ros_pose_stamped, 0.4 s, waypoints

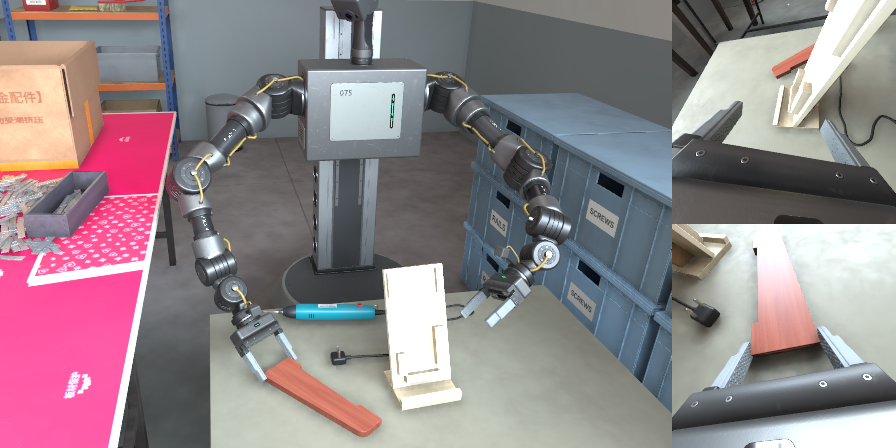R 630 -322 15, 61 47 -64, 61 -79 0, 90. L 721 130 170, 29 -80 -52, -91 -6 -41, 110. Camera 1748 -425 918, -89 19 -43, 20 98 2
right_pose: {position: {x: 0.6304, y: -0.3221, z: 0.0154}, orientation: {x: -0.857, y: -0.291, z: -0.402, w: 0.136}}
right_gripper: {position: 0.0898}
left_pose: {position: {x: 0.7211, y: 0.1304, z: 0.1696}, orientation: {x: 0.569, y: -0.662, z: 0.457, w: 0.173}}
left_gripper: {position: 0.1100}

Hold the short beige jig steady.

right_pose: {position: {x: 0.6325, y: -0.3212, z: 0.0602}, orientation: {x: -0.855, y: -0.289, z: -0.407, w: 0.140}}
right_gripper: {position: 0.0798}
left_pose: {position: {x: 0.7212, y: 0.1303, z: 0.1696}, orientation: {x: 0.569, y: -0.662, z: 0.457, w: 0.173}}
